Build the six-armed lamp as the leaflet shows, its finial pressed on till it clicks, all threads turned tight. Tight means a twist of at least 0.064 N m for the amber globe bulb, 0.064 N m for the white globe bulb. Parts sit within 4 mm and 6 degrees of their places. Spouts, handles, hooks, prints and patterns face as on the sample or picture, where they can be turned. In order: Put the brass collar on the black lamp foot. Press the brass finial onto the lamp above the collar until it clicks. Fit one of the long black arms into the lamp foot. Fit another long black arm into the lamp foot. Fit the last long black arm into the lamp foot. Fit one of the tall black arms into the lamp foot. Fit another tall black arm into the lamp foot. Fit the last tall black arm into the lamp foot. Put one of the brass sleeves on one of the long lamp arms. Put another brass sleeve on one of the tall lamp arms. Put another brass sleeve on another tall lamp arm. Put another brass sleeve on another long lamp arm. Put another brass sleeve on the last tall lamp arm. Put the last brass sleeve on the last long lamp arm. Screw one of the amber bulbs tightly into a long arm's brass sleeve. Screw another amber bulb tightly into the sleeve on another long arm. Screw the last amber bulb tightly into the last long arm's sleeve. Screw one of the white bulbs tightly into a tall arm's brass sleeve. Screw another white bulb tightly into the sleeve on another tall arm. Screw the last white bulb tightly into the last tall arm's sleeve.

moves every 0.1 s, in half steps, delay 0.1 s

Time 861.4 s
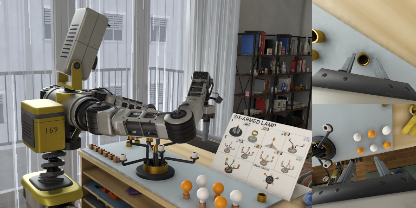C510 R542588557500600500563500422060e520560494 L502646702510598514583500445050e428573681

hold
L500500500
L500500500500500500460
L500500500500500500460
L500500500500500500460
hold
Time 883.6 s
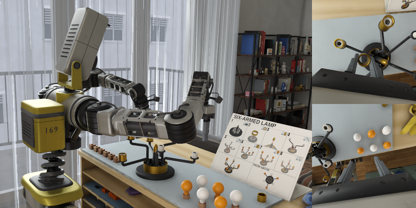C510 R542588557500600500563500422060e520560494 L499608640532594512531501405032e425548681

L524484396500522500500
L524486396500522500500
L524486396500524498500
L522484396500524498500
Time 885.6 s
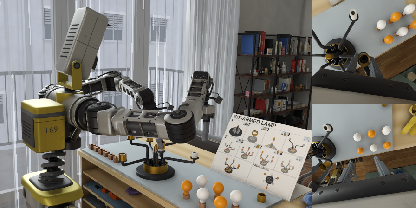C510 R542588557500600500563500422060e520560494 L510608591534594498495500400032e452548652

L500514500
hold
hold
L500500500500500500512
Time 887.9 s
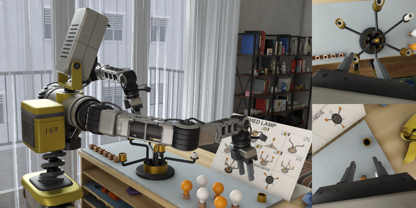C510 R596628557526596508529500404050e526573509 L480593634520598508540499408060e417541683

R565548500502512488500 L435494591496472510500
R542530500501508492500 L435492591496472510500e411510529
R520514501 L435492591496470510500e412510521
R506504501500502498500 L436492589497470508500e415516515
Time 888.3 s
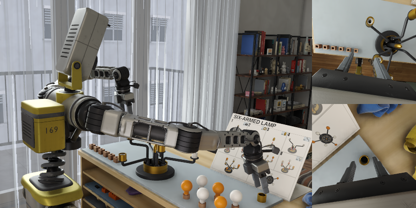C510 R607637557533594507521500402050e527576517 L467592652513599508557500418060e402543689

L436492589495472507500e413520511
L436490589495472507500
L436490589495470507500
L436492589493470505500
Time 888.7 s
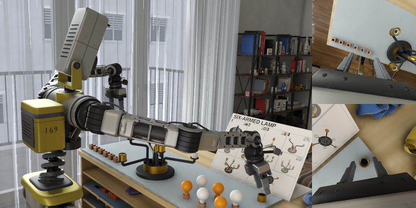C510 R608638557533594507520500402050e528577518 L453590672506600506574500432060e382547691

L438492588493472505500
L443492580495474505500
L458494562497480504500
L472496540498488502500
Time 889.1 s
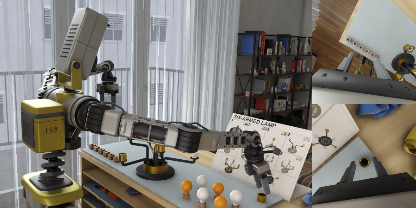C510 R608638557533594507520500402050e528577518 L438588692501600501588500452060e368553690

L487498520500494502500
hold
hold
L500500500500500500500
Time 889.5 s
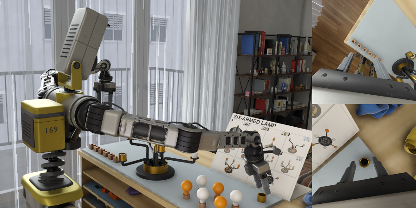C510 R608638557533594507520500402050e528577518 L435588696500600501589501455060e367553690

hold
R500510502
R500520502502500500500
R498530502
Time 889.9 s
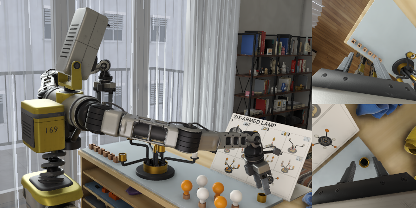C510 R608638557533594507520500402050e528577518 L435588696500600501589500455060e367553690

R498534502
R500530502
R500522500
R500510500
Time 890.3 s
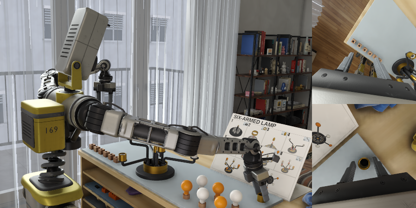C510 R608646557533594507520500402050e527580520 L435588696500600501589501455060e367553690

hold
hold
R500500500500500500460
R500500500500500500460
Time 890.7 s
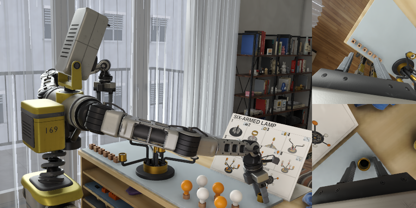C510 R608647557533594507520501402050e527581520 L435588696500600501589501455060e367553690

R500500500500500500467
hold
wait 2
R498482502
R493464505
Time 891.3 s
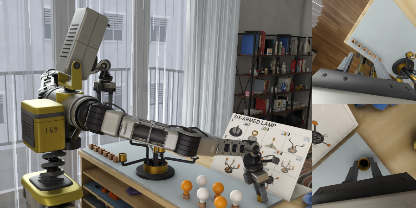C510 R608646557533594507520500402032e527581520 L435588696500600501589501455060e367553690

R473452520
R451450541
R433452552e498474471
R426456559e499478482
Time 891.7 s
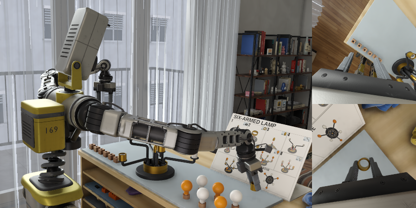C510 R600636563534594507520500402032e527577514 L435588696500600501589501455060e367553690

R422458561e500484490
R421460563e502484500
R421458563
R421458563502500502500
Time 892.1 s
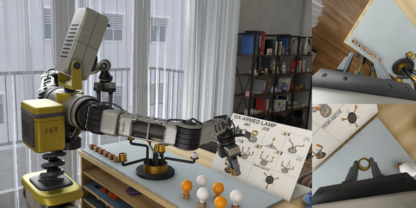C510 R583626577534594507520500402032e527572511 L435588696500600501589501455060e367553690

R421458563
R421458563
R423458563
R423460563e509482548
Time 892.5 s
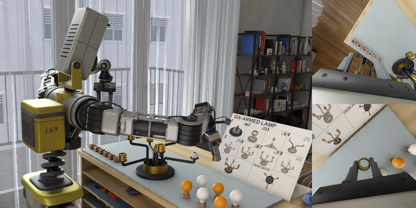C510 R563616593533594508520501402032e528570518 L435588696500600501589501455060e367553690

R423466563e508480554
R428474558500500502500 Le498494498
R449494541
R472510522
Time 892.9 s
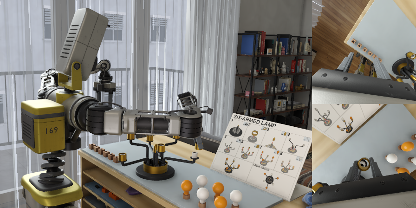C510 R550610604533594508520501402032e530567527 L435588696500600500589501455060e366553689

R489512508
hold
R500500500
hold
R500502500
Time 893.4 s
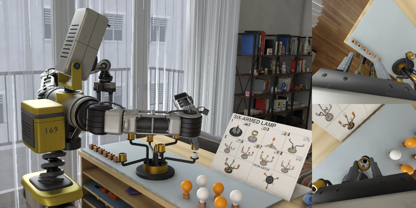C510 R547612606532594508520501402032e530567530 L435588696500600501589501455060e366553689

R500508498500498500500
R502516498
R502518500
R500518500
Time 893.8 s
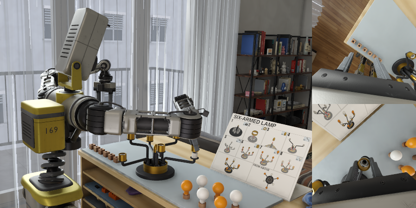C510 R547615606532594508521501402032e530569529 L435588696500600501589501455060e366553689

R500522500
R500524500
R500524500
R500522500
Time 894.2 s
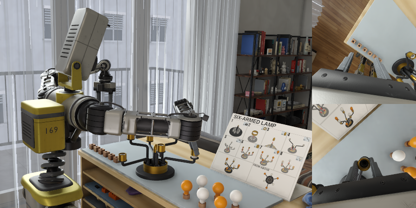C510 R547619606532594508521501402032e529570529 L435588696500600501589501455060e366553689

R500512500
R500504500
hold
hold
R500500500500500500511
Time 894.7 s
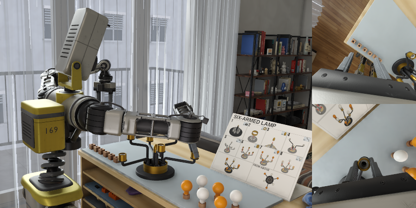C510 R547621606532594508521501402032e529572529 L435588696500600501589501455060e366553689

hold
hold
hold
R500484500
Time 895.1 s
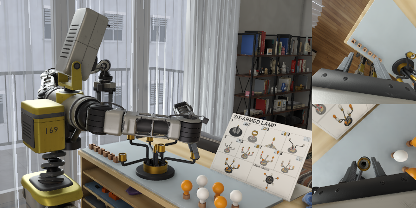C510 R547622606532594508521501402043e529572529 L435588696500600501589501455060e366553689

R500468500
R500452498500498502500
R503446492500492502500
R508466477497478504500
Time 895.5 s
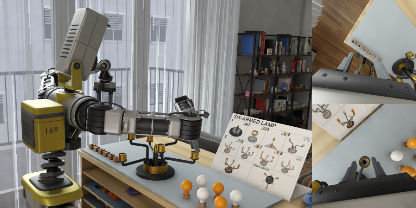C510 R548612605531595509523501403043e530568528 L435588696500600501589500455060e366553689

R512494459497462508500
R519516442494446511500
R523526431492436513500e487500425
R525530427490432511500
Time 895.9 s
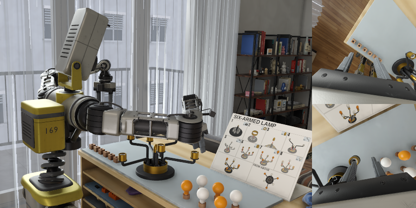C510 R551614593519597514558501418043e528568514 L435588696500600500589500455060e366553689

R525528427490430511516
R524530425488430510500
R524530423487430508500
R526528423485430504500
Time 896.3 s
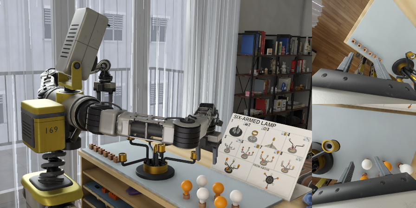C510 R556620578506599513588501453059e525569506 L435588696500600501589500455060e366553689

R526528423486432502500
R526528425486434502500
R525526431486438500500
R520518448490454498500
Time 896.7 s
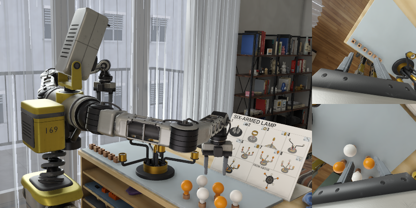C510 R562626562499600504600500502059e523570500 L435588696500600501589500455060e366553689

R513510468494472499500
R504506484496486499500
R501502496
hold
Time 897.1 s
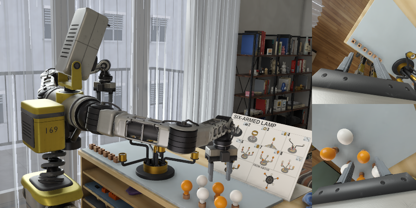C510 R564628555500600500598500521059e522571497 L435588696500600501589500455060e366553689

hold
hold
R500514502
R500528502
R498542502
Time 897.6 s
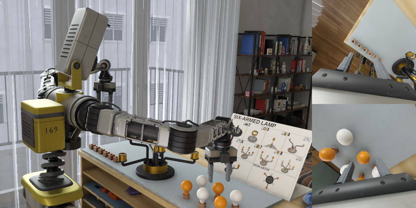C510 R564630556500600500598500521059e522571498 L435588696500600501589500455060e366552689

R498548502e501508504
R500542500e501506504
R502526500e500506502
R500512500e500500500
